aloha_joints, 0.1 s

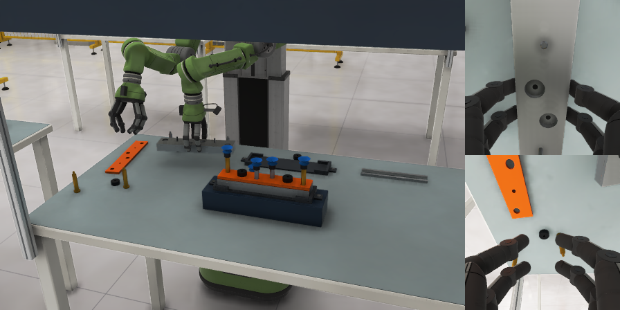R joints 4 -3 40 77 147 107 52, 608 -231 147, 44 0 -90, 0 100 0, 30, tips 18 -23 147, 18 23 147, -18 23 147, -18 -23 147. L joints -28 3 66 21 145 109 2, 510 -31 74, 0 0 -100, 99 15 0, 49, tips 18 32 146, 18 -33 146, -18 -33 146, -18 32 146. Torso joints 823. Base. Camera 1881 585 726, -85 -30 -42, -32 95 -3
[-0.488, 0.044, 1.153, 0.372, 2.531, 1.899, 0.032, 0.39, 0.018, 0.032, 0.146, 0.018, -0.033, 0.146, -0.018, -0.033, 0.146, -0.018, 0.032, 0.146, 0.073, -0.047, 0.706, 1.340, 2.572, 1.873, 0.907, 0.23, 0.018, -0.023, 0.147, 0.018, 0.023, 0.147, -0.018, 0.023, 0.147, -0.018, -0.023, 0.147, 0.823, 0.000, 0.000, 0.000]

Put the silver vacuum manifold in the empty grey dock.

[-0.398, -0.098, 1.279, 0.415, 2.511, 1.937, -0.126, 0.27, 0.018, -0.002, 0.132, 0.018, 0.015, 0.124, -0.018, 0.015, 0.124, -0.018, -0.014, 0.124, 0.029, 0.097, 0.621, 1.222, 2.611, 1.769, 0.999, 0.24, 0.018, -0.023, 0.147, 0.018, 0.023, 0.147, -0.018, 0.023, 0.147, -0.018, -0.023, 0.147, 0.823, 0.000, 0.000, 0.000]
